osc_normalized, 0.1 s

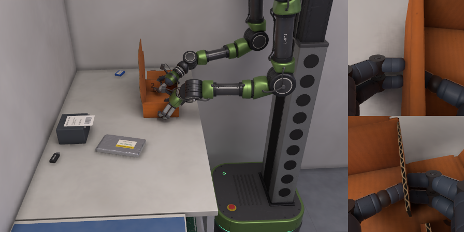R 543 -135 15, 80 -10 -59, -12 -99 0, 0, tips 0 -6 128, 12 8 130, -12 9 131. L 510 103 17, 66 -5 -75, -4 -100 3, 5, tips 0 13 128, 12 -9 128, -12 -9 128. Base. Camera 475 1486 892, -2 -84 -54, -100 3 -2

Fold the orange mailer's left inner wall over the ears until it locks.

[0.004, -0.001, -0.003, 0.000, 0.000, 0.000, 1.00, 0.000, 0.000, 0.000, 0.000, 0.000, 0.000, 0.000, 0.000, 0.000, 0.005, 0.004, 0.010, 0.000, 0.000, 0.000, 1.00, 0.000, 0.000, 0.000, 0.000, 0.000, 0.000, 0.000, 0.000, 0.000, 0.000, 0.000, 0.000]
